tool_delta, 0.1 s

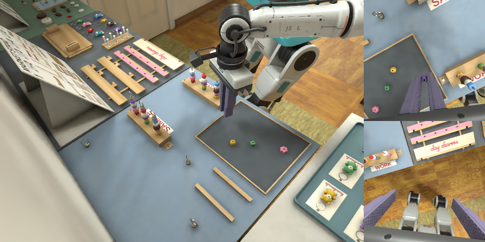R 35 303 824, 0 100 0, -30 0 95, 128. L 86 507 458, 0 100 0, -38 0 93, 14. Base. Camera 565, -6 77 64, 100 8 0

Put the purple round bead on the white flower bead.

R500500500 L507547472500500500495
